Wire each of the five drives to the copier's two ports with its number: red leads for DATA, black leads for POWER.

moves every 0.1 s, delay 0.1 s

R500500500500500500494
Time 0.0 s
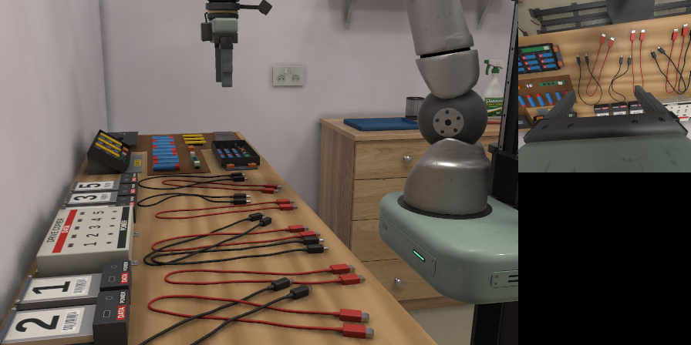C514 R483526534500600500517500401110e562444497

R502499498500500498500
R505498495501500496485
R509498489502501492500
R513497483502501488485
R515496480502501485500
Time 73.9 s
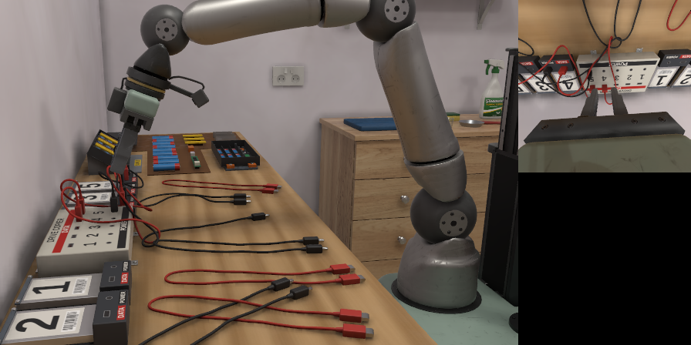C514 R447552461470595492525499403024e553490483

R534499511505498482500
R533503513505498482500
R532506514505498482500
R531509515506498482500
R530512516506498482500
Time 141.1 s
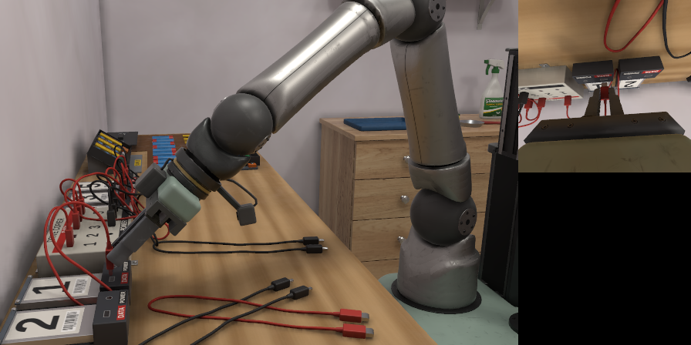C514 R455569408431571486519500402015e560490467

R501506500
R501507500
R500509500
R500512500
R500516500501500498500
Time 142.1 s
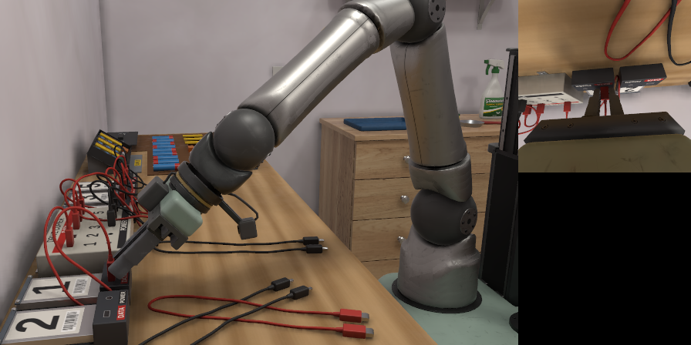C514 R455573408430570486520500402015e559490465

R500501501
R500499501
R500498501
R500498501500500500500
hold
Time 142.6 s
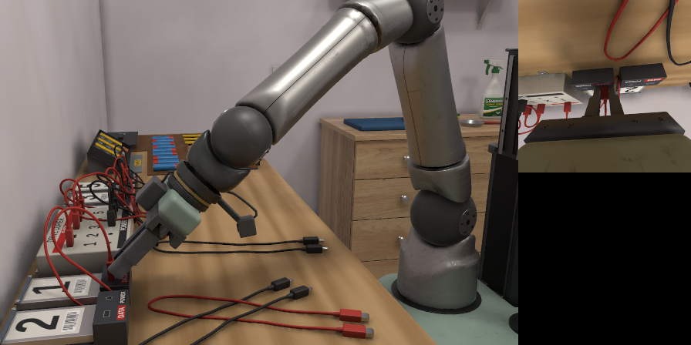C514 R455573408431571486519500402015e559491466

hold
R500498500500500501510
R500498500500500501509
R501500500
hold
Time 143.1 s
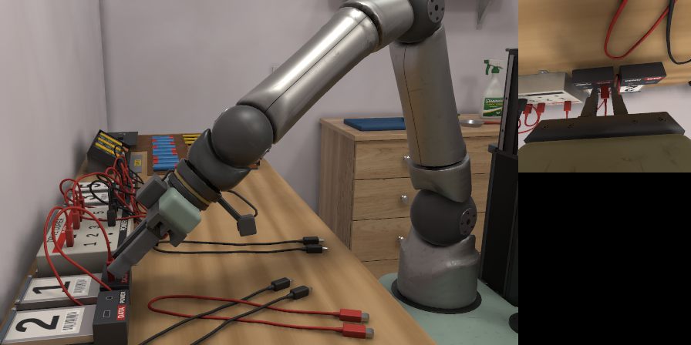C514 R455572408430570486519500402024e559490466

R502498501501500498500
R507494501501501495500
R513488503502501491500
R520482505503501487500
R526480508503501484500
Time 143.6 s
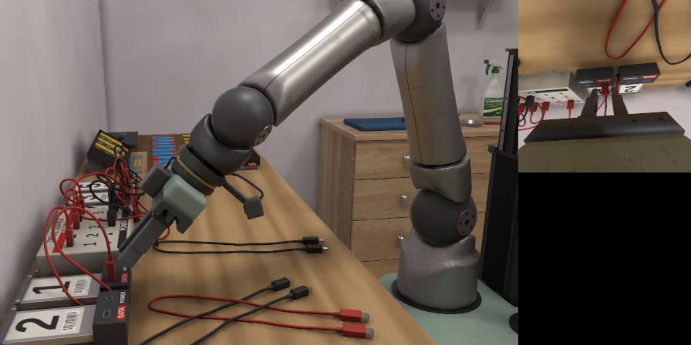C514 R460567410440579489518501402024e561489470

R529482510503500482500
R529486513503500481500
R529488515503501482500
R529490517503501482500
R529493519504501481500
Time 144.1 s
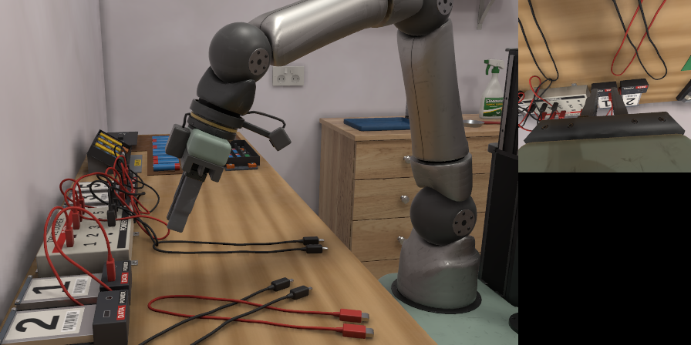C514 R476559417469595494517500401024e565488474

R528496521504501481500
R526499523503501482500
R524502525503501482500
R524504527504501482500
R523506528504501481500
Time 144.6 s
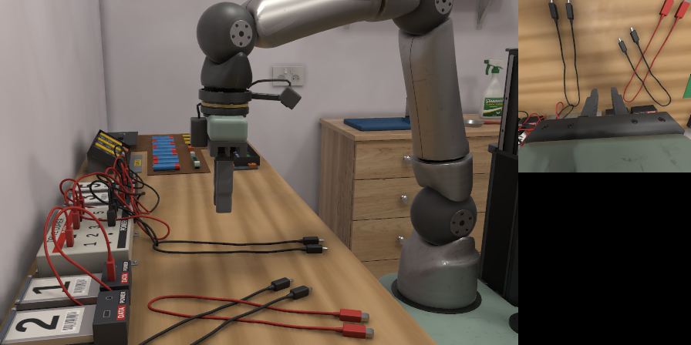C514 R491559430503600500516500401024e566487476

R521508529503501481500
R520510528503501482500
R521511528503501482500
R522512527503501482500
R522513525503501482500
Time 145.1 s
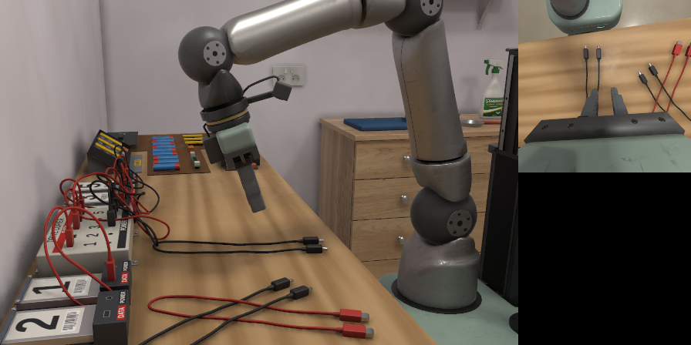C514 R503564445537593505514499401024e562488478

R522515522503501482500
R521517519503501483500
R518515515502501486500
R513511510501501490500
R508507506501500494500
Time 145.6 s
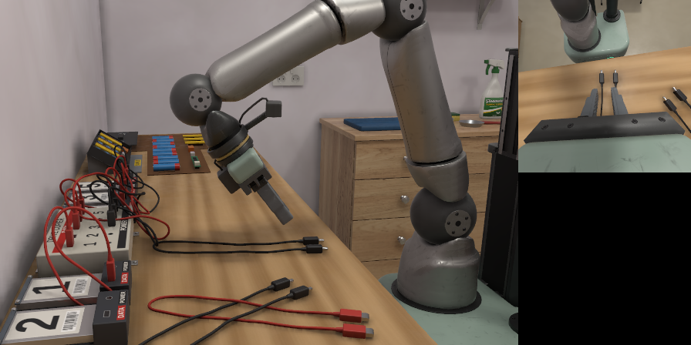C514 R513572454560580507512500401024e556490478

R504504502501500497500
R502501501
hold
R500500500
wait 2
R505504501500500497500
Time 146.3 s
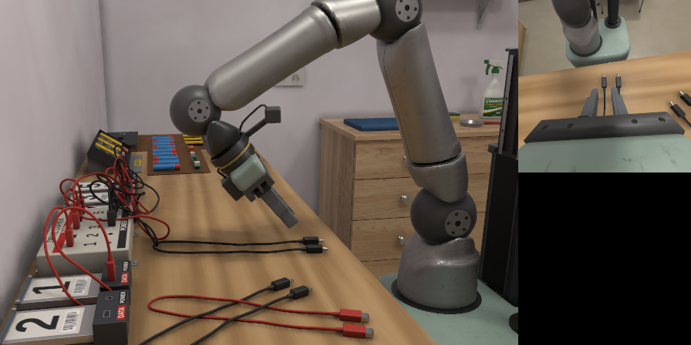C514 R514573455563577508512500401024e555490478

R511508502501501495500
R514511502501502495500
R515512502500502495500
R511512502500502496500
R507511501
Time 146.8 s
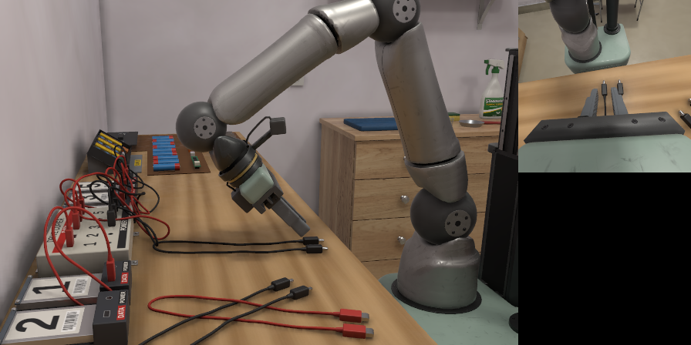C514 R521578456570571507510500400024e553491478

R504509500
R502506500
hold
hold
R500500500500500500476
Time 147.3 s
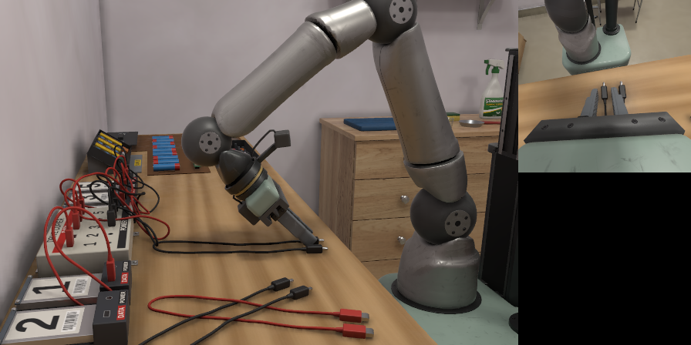C514 R522581456570571506509500400024e552491478

hold
hold
hold
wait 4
R499492500500500503500
R496483499499499507500
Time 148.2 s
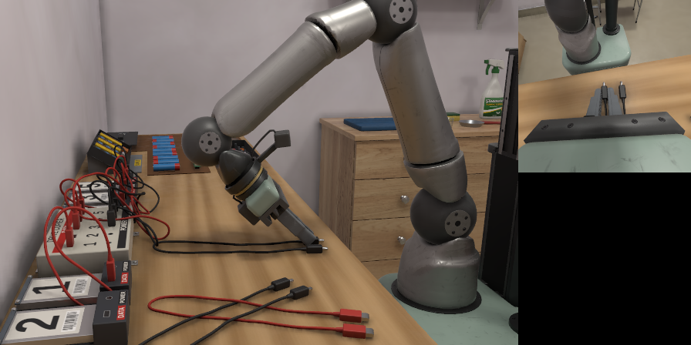C514 R522581456570571506509500400011e554490478

R489478496499499512500
R480478492499499515500
R475480489498499517500
R472483487498499518500
R470485487498499518500
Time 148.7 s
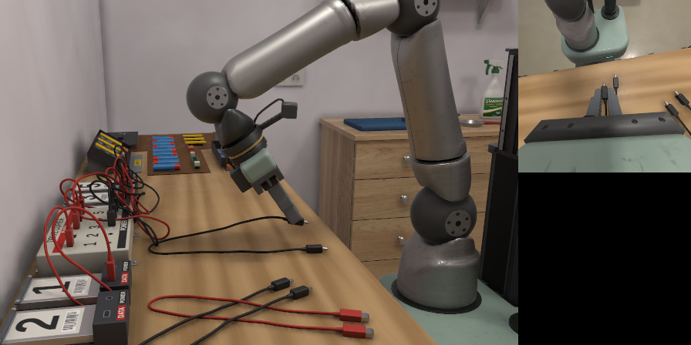C514 R513570452549587505511500401011e564487479

R469486487498499518500
R469487488498499518500
R470488488497499518500
R469490488497498518500
R468491488497498518500
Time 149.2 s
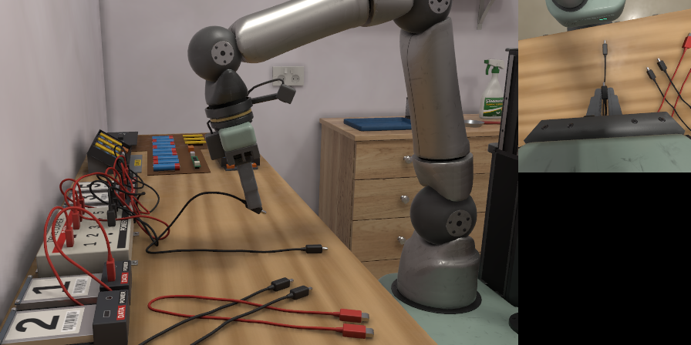C514 R496563445517598502513500401011e567487479

R467493489498499518500
R467494490497499518500
R467495490497499518500
R467496491497499518500
R466498491497499518500
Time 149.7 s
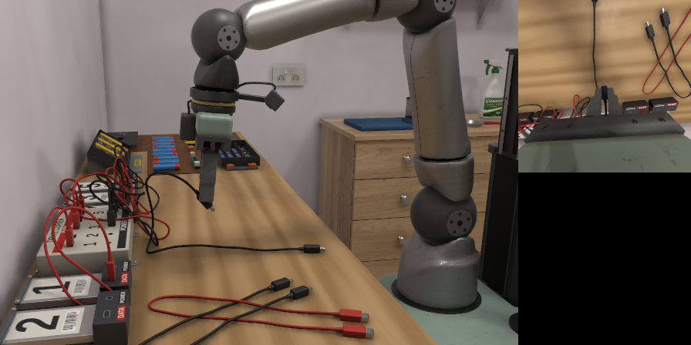C514 R477559440483599497515500401011e568487479

R466500492497499518500
R465500493497499518500
R465501493497499519500
R466503493497499519500
R468505493497499518500
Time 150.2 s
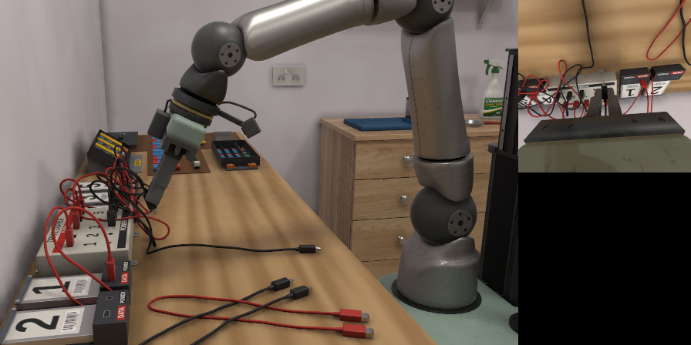C514 R460559436454589492517500402011e567487478

R474511495497499515500
R481515496497499513500
R489515498498500510500
R495512499499500506500
R498507500
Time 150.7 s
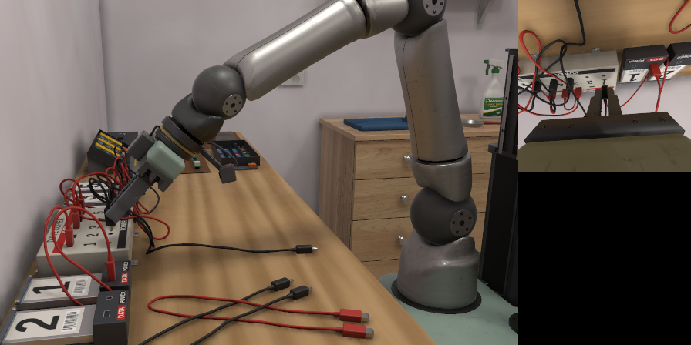C514 R447565433432572487519500402011e563488476

R499503500500500501500
hold
R500501500
hold
hold
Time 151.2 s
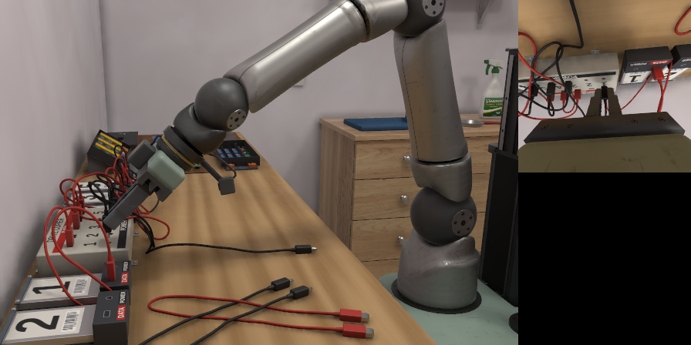C514 R447566433431571487519500402011e563488475

R500502500
R501504500499499500500
R501505500
R500506501500500500500
R500510500
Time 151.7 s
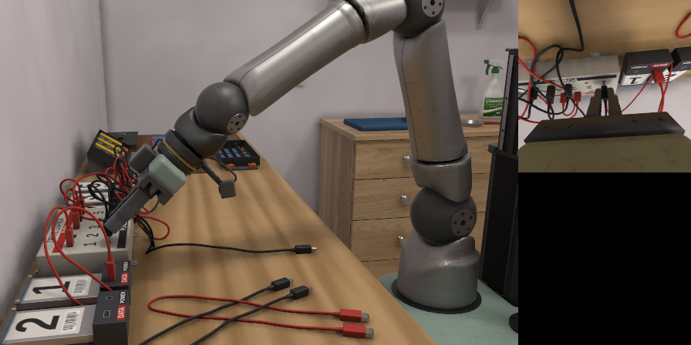C514 R447568433431571486520500402011e562488475

R500512500500500499500
R499516500501500498500
R499519500501500497500
R499516500
R499515500
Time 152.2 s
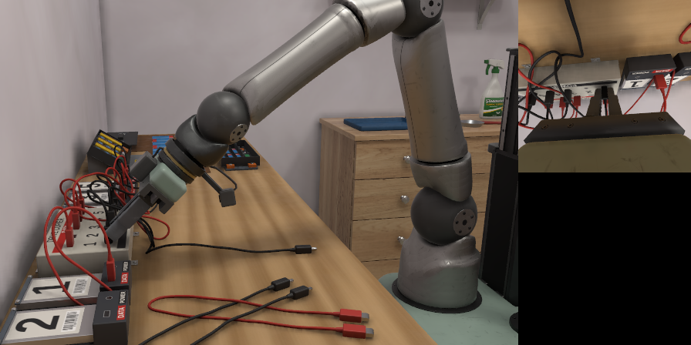C514 R447570433430570485520499402011e561488474

R499510500
R500505500501500498500
R500501500
R500499500500500499500
R500498500
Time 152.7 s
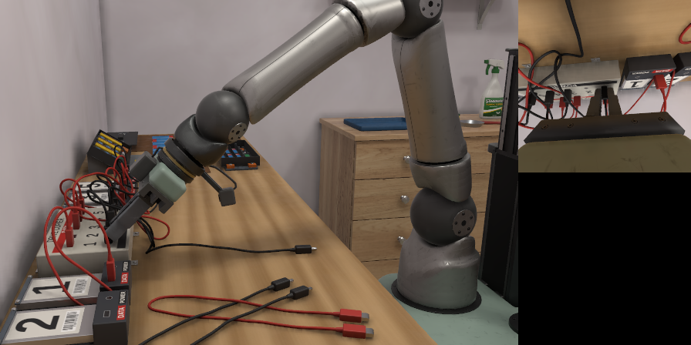C514 R447570433431571486520499402011e561489475

hold
hold
R500498500500500501513
hold
hold
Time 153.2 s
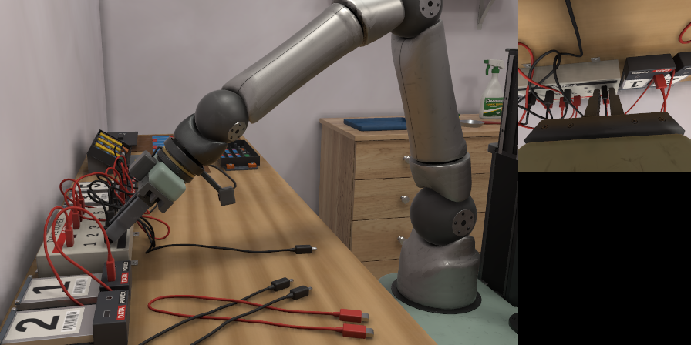C514 R447570433430570486520500402024e562488475

hold
R502499501501501498500
R506495502501501495500
R511490503502500491500
R517485504503500487500
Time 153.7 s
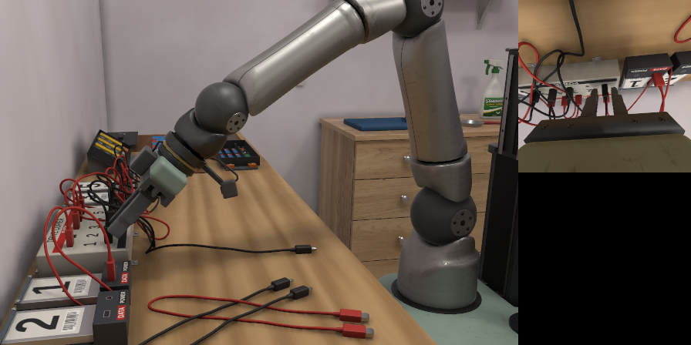C514 R450567434436576488519500402024e563488476

R522484504503501483500
R524485504503501482500
R525488504503500482500
R527491505503500482500
R528495506504501482500
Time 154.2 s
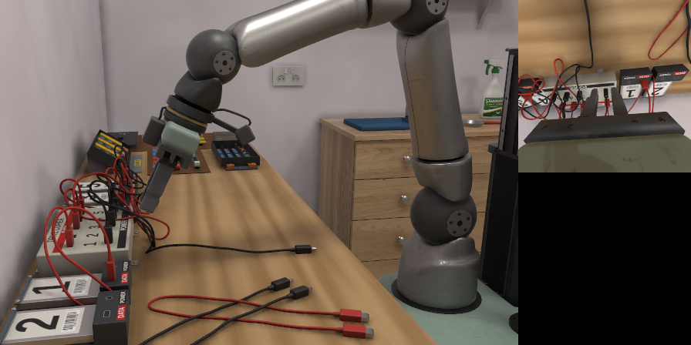C514 R462560436460591492518499402024e565487478

R529498506504501482500
R529500506503501482500
R529501507503501481500
R529503507504501481500
R530504507504501482500
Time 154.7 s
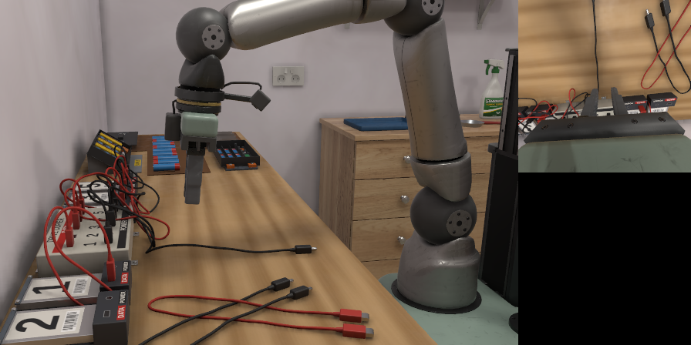C514 R479560439497600499517500401024e562488478

R529505507503501482500
R528507507503501482500
R528509507503500482500e488503502
R528509506503500482500
R527511507503501482500
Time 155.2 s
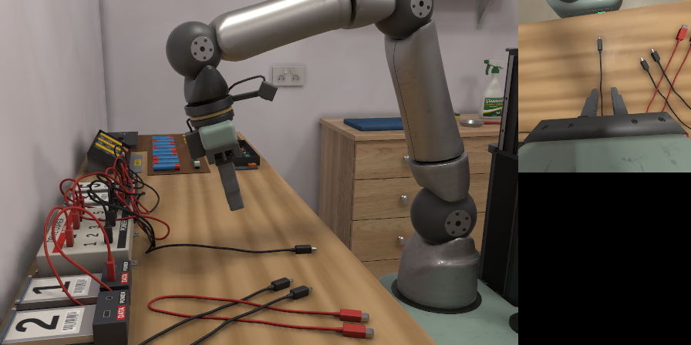C514 R495563443530595504516500401024e558489478

R526513505503501482500
R525514506503501482500
R523516505503501483500
R518514504502500486500
R512511502501500490500
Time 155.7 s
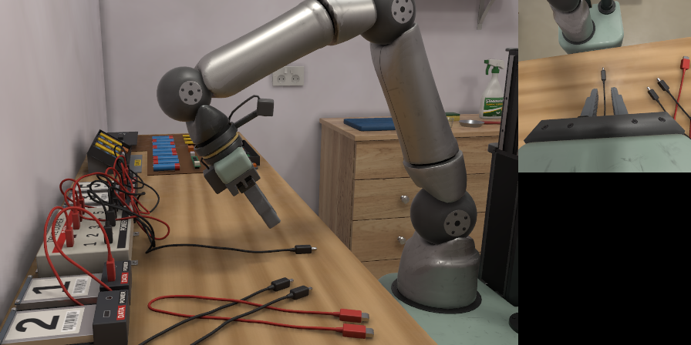C514 R508571446559581508514500401024e550492477

R508506501501500494500
R504503501501500497500
hold
hold
R500500500
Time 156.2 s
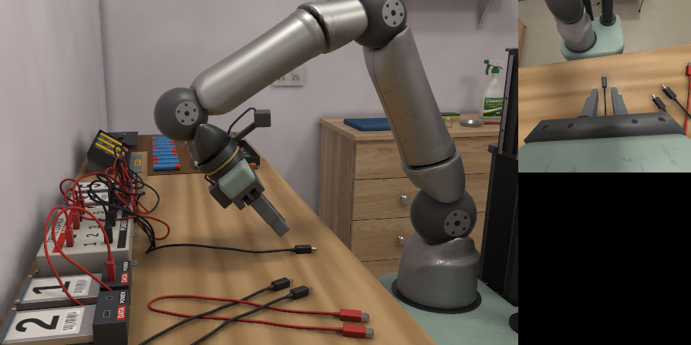C514 R510573446563577509514500401024e548493477

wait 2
R506504501500501497500
R511508502501502495500
R514511503501502495500
R515512502500501495500
R511512502500501496500
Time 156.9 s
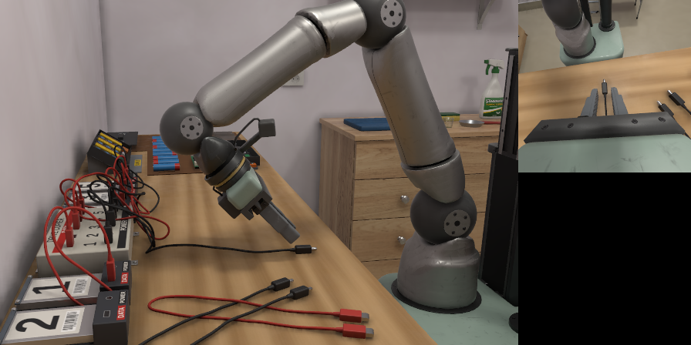C514 R516577447569572508512500401024e548493477

R507512501
R504509501
R502505500
hold
hold
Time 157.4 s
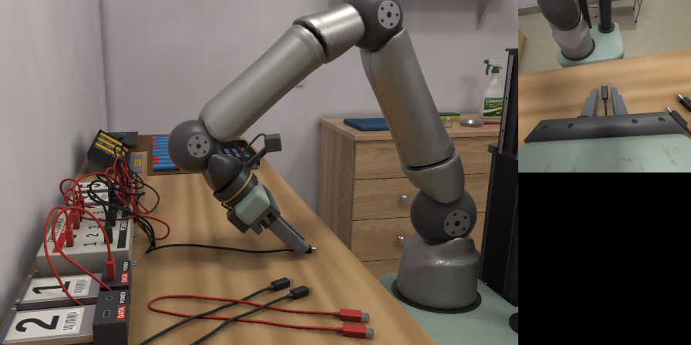C514 R518581447570571508511500401024e547493477

R500500500500500500476
hold
hold
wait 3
R499492500500500503500
R497484499499500507500
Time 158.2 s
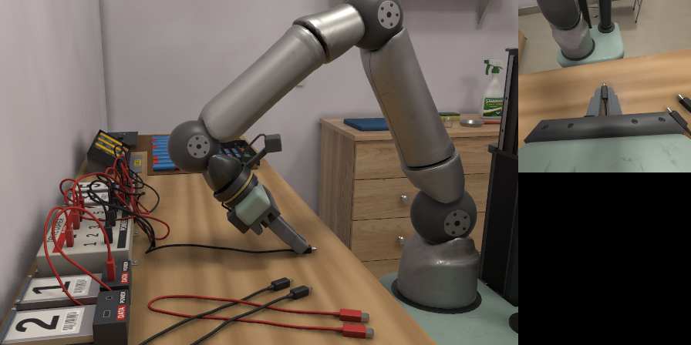C514 R518581447570571508511500401011e548493477

R491479494499499511500
R484479490498499515500
R479481486498499517500
R477483484498499518500
R475486482498499518500
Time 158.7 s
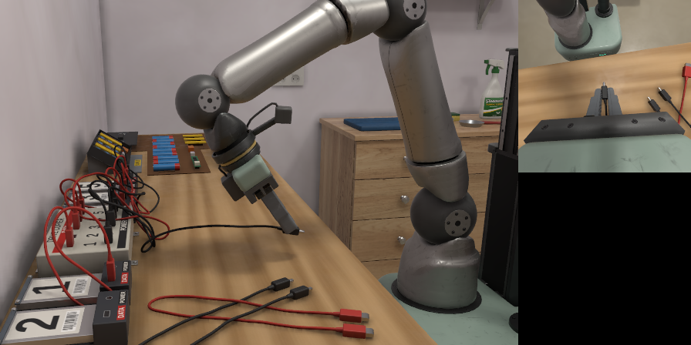C514 R510570442549587506513500401011e558489477

R476486482497499518500
R474487483497499518500
R474488483497499518500
R474490484497499518500
R473491485497499518500
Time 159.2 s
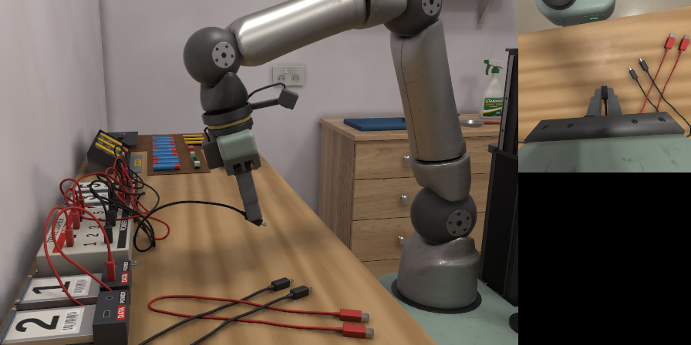C514 R496563433517598502515500401011e563488477

R472493486497499518500
R471495487497500518500
R471496488497500518500
R470498489497499518500
R469499489497499518500
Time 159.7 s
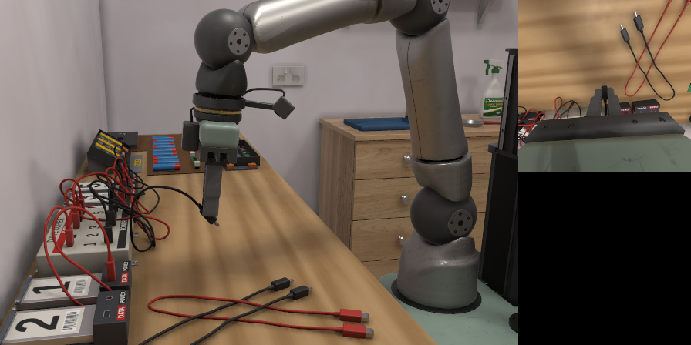C514 R482560426487599498515500401011e565487476

R469501490497499518500
R469502491497499518500
R468503492497499518500
R468505492497499518500
R470508493497499518500
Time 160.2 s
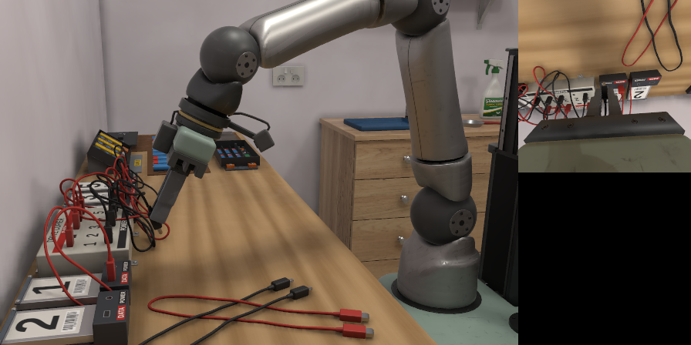C514 R463561420452587491518500402011e563488475

R477512495497499516500
R484515496497499513500
R490515498498500510500
R494512499499500506500
R498506499499500503500
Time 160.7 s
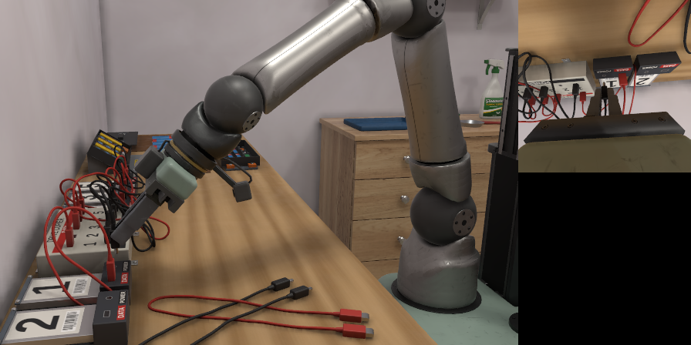C514 R453567418432572487519500402011e561489472

R499503500
hold
hold
hold
R500503500
R500505500
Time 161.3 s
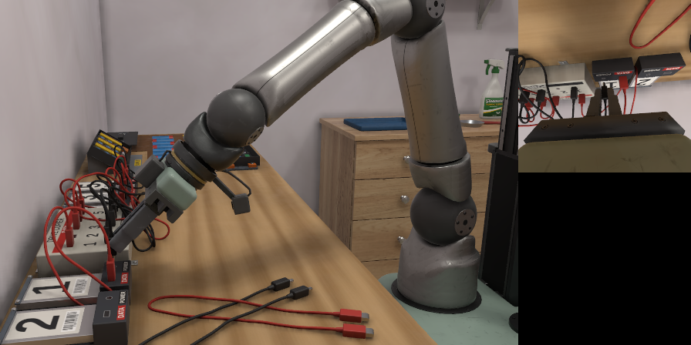C514 R453568417431571486519500402011e561489471

R500506500
R501507500
R500510500
R500512501501500499500
R499516500
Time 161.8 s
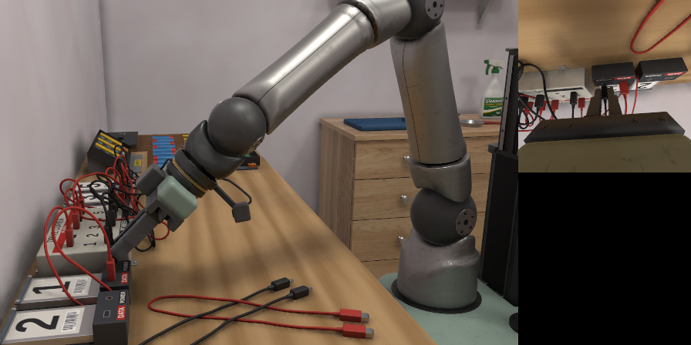C514 R453572417430570486519500402011e560489470

R499518500501500497500
R499516500
R499515500
R499511500501500497500
R500505500501500498500
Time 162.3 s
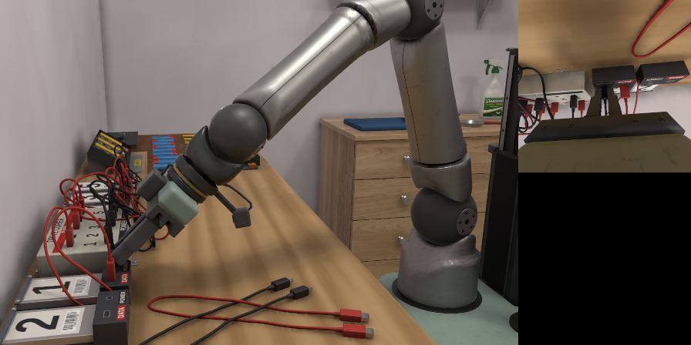C514 R453573418430570486519500402011e560489470

R500502500
R500499500501500499500
hold
R500498500500500500500
hold
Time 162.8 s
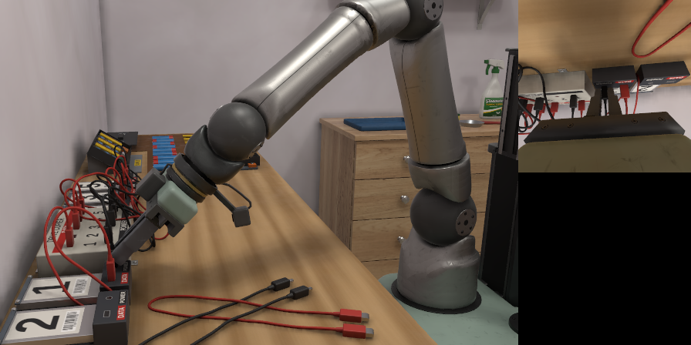C514 R453573417431571487519500402011e560490470

hold
R500498500500500500513
hold
hold
hold
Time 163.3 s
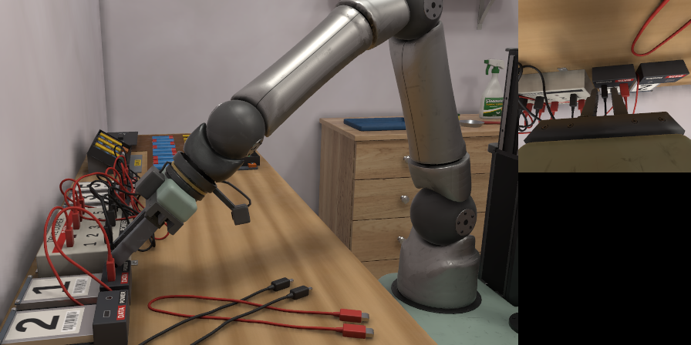C514 R453572417431571487519500402024e560489470

R502499501500500499500
R505496502501499496500
R509491503502498492500
R515486504503497486500
R520483503504497483500
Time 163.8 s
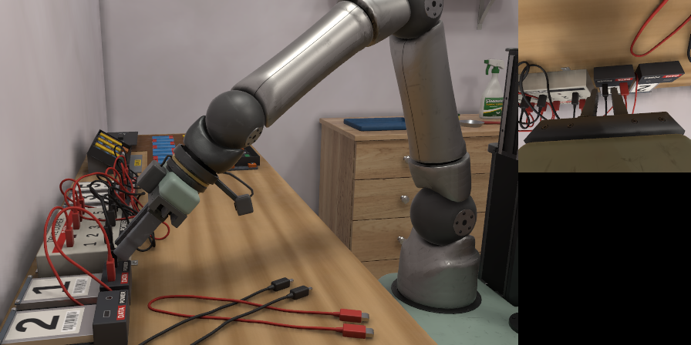C514 R456569419438577487521501402024e561489474

R522484501504496482500
R524486500504495482500
R524488500505496482500
R525490498506496483500
R525492498506496483500
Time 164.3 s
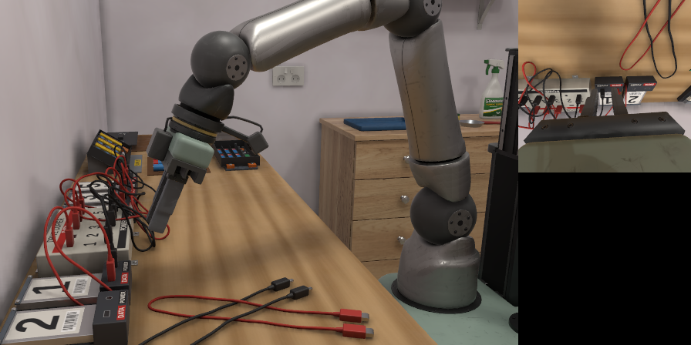C514 R468561419468594490529500404024e560489475

R526494496506497482500
R525497495506497482500
R525501493506496483500
R525503491506496483500
R524505490507496483500
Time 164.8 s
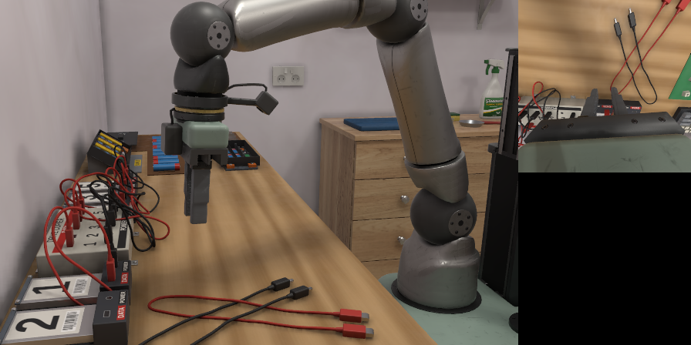C514 R483559416500600500536500407024e552492471

R523507490507497483500
R523509488507497483500
R523510489508496484500e476515487
R523512490508496484500
R521513492508496483500
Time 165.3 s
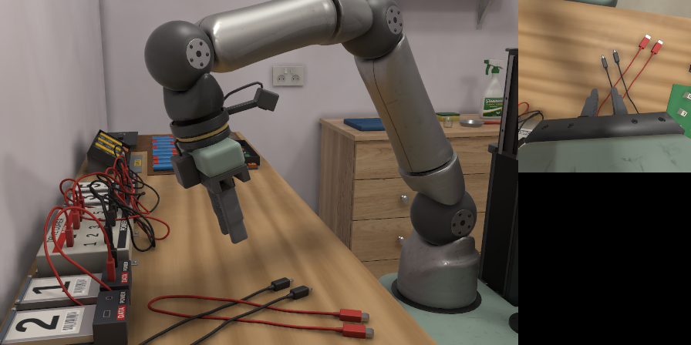C514 R495563410528595513542500409024e543497465

R520515492508496484500
R519517494507497485500
R516515497506498487500
R511511498505498491500
R507506498503498495500
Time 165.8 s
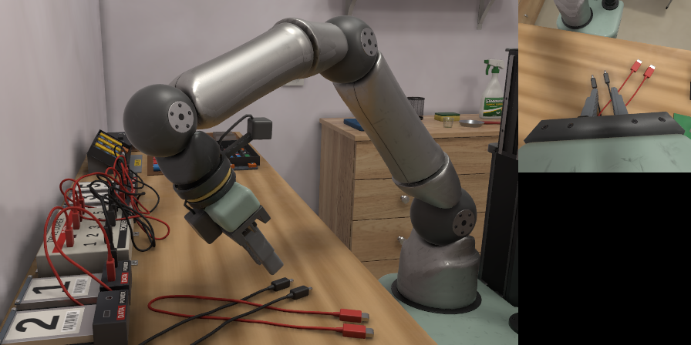C514 R505571407552580528547500412024e532506458

R503503499501499497500
R501502500
hold
hold
hold
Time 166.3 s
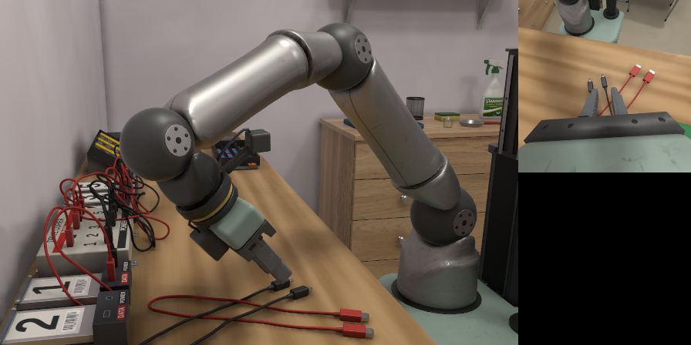C514 R507573406556577531549500413024e530508456

R505503503501497499500
R510507506503494497500
R512511507503493495500
R512513508503493495500
R510512507502494497500
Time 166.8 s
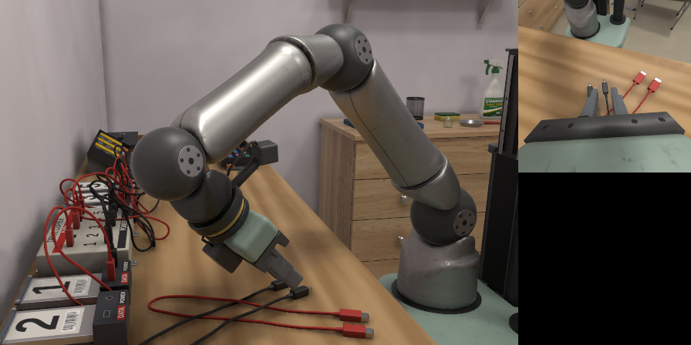C514 R512577410557572540557500418024e530509455

R507511504501497499500
R504509502
R502506501
hold
hold
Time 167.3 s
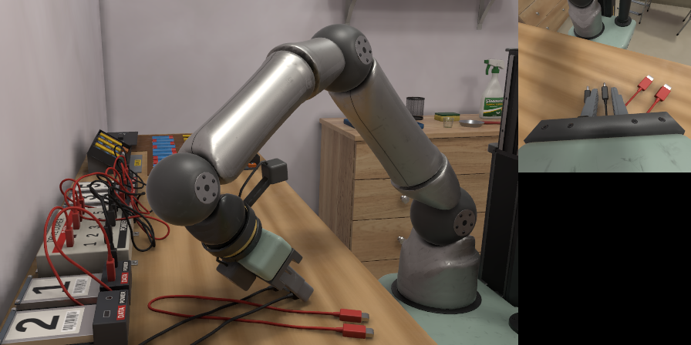C514 R514581411557571542559500420024e530509455

R500500500500500500476
hold
hold
hold
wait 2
R499493500498501503500
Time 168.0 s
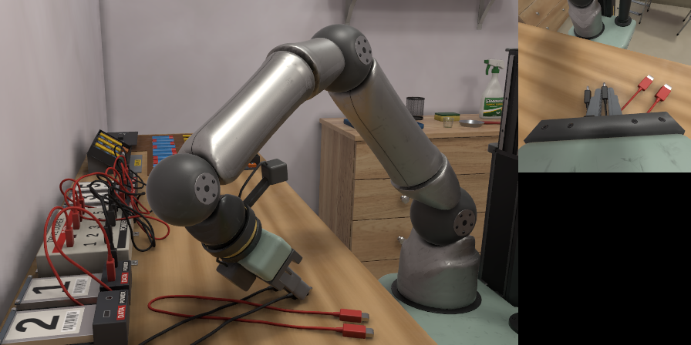C514 R514581411557571542559500420011e530509455

R497486499496502506500
R493480498493503509500
R487479496491504512500
R482480494490505515500
R479483492491505515500
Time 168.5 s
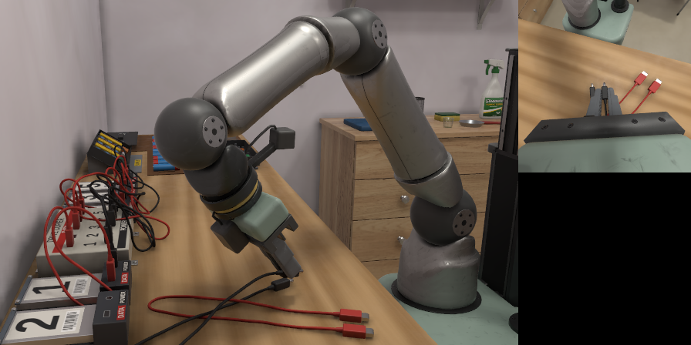C514 R509572409544585528554500416011e539501461

R478484492491505515500
R477485492491505516500
R476487493491505516500
R476488492491505516500
R476489492491505516500
